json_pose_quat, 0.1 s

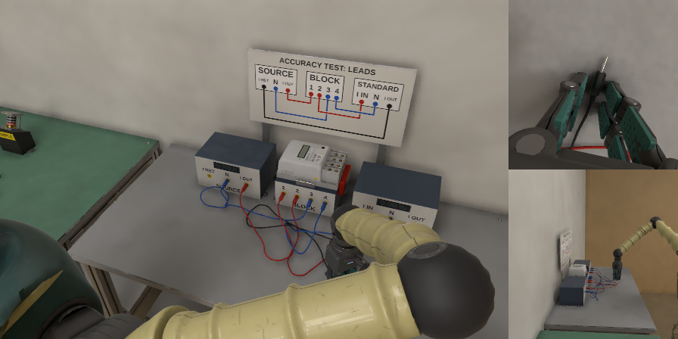R 591 -482 19, -1 0 -100, -74 67 1, 27. Base. Camera -143 -604 975, 71 35 -61, 42 -91 -4
{"arm": {"position": [0.591, -0.482, 0.019], "rotation": [0.003, 0.404, -0.915, -0.004], "gripper": 0.027}, "base": [0.000, 0.000, 0.000]}

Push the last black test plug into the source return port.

{"arm": {"position": [0.591, -0.483, 0.017], "gripper": 0.000}, "base": [0.000, 0.000, 0.001]}
